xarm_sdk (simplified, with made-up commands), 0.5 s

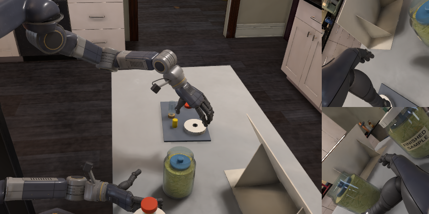R 521 41 89, 64 77 -3, 77 -64 0, 96, tips 15 -24 116, 21 118 117, 4 118 118, -13 119 114, -28 115 94. L 571 339 170, 5 17 -98, -96 27 -1, 96, tips 15 14 121, 21 -110 122, 4 -111 122, -12 -113 118, -28 -110 98. Base. Camera 766 -584 856, -27 78 -57, 94 34 2
right.set_servo_cartesian([520.9, 41.1, 89.1, 176.6, -88.1, 53.6])
right.set_gripper_position(850)
right.move_thumb(15.4, -23.7, 115.9)
right.move_index(21.0, 118.0, 116.8)
right.move_middle(3.9, 118.2, 117.7)
right.move_ring(-12.7, 118.8, 114.3)
right.move_little(-28.0, 115.4, 93.9)
left.set_servo_cartesian([571.0, 338.6, 170.4, -179.7, 10.4, -105.5])
left.set_gripper_position(850)
left.move_thumb(14.9, 14.1, 120.9)
left.move_index(20.8, -110.5, 121.6)
left.move_middle(3.8, -111.1, 122.1)
left.move_ring(-12.5, -112.9, 117.9)
left.move_little(-28.3, -109.9, 98.3)
base.move(0.0, 0.0, 0.0)

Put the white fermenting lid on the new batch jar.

right.move_thumb(15.6, -23.8, 115.7)
right.move_index(20.9, 118.1, 116.8)
right.move_middle(3.9, 118.6, 117.6)
right.move_ring(-12.7, 119.0, 114.5)
right.move_little(-27.8, 115.3, 94.1)
left.set_servo_cartesian([565.5, 410.7, 130.2, -179.8, 5.6, -83.9])
left.move_thumb(15.0, 18.2, 119.4)
left.move_index(20.9, -112.1, 121.0)
left.move_middle(3.9, -112.2, 121.8)
left.move_ring(-12.5, -113.2, 117.7)
left.move_little(-28.4, -110.2, 98.2)
base.move(-0.2, 0.0, 0.0)
